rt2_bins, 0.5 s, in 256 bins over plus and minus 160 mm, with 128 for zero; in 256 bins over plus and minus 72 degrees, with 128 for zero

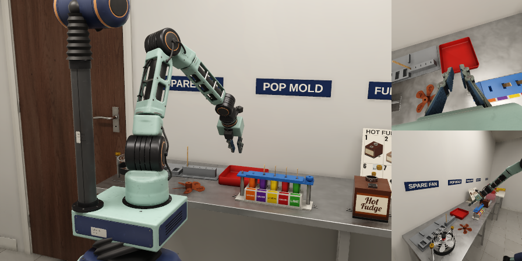R 625 -120 197, 66 0 -75, 0 -100 0, 20. Base. Camera -976 -534 615, 92 34 -20, 35 -94 0

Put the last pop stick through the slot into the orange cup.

0 166 212 129 128 129 130 212 128 128 128
